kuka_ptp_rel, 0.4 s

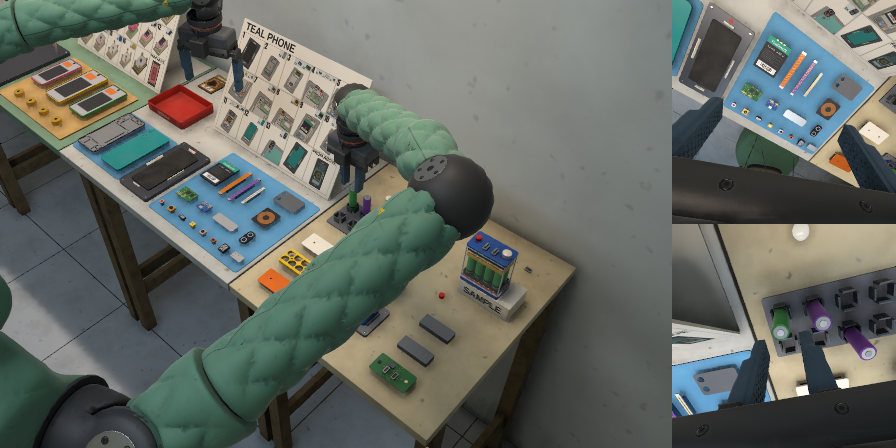R joints -57 145 46 91 118 -68 61, 860 -258 894, 0 0 -100, -36 -93 0, 30. L joints 112 27 -94 83 -72 98 -123, 847 57 1095, 0 0 -100, 0 -100 0, 110. Torso joints 498. Camera -188 -636 1882, 65 26 -71, 37 -93 0

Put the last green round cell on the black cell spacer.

R: PTP_REL {A1 -0.51, A2 0.27, A3 0.20, A4 -0.59, A5 -0.06, A6 0.01, A7 -0.14}
